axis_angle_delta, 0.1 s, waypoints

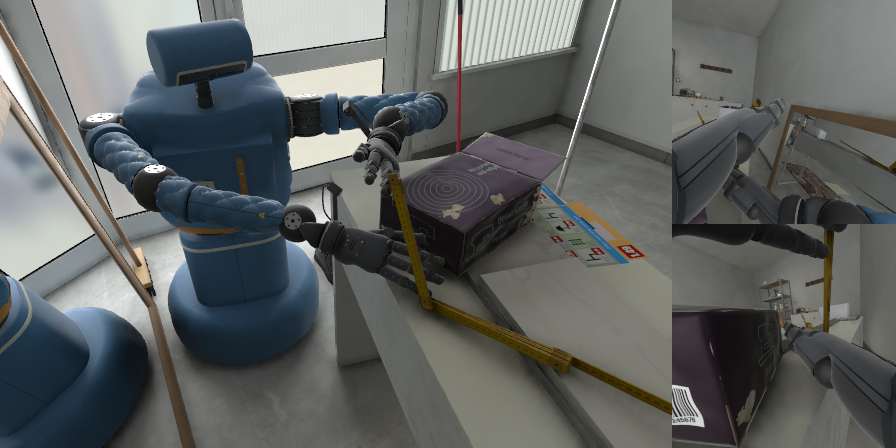R 737 334 754, 2 81 -58, 90 24 36, 28, tips 58 103 74, 33 143 96, 6 153 101, -22 144 97. L 698 224 894, 40 -75 -53, -88 -16 -44, 27, tips 58 -103 74, 33 -140 100, 6 -153 101, -22 -145 97. Camera 1303 61 1264, -80 19 -57, 25 97 -2

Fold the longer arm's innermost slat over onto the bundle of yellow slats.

right position: -0.1 -0.1 -0.2; rotation: 0.11 0.99 0.09 0.8; thumb: 0.0 0.0 0.0; index: 0.0 0.0 0.0; middle: 0.0 0.1 0.0; ring: 0.1 -0.2 0.3
left position: 1.3 0.5 0.9; rotation: -0.53 0.84 0.11 3.9; gripper: 2.6; thumb: 0.0 0.0 0.0; index: 0.0 -0.3 -0.4; middle: 0.0 0.0 0.1; ring: 0.0 -0.1 -0.1
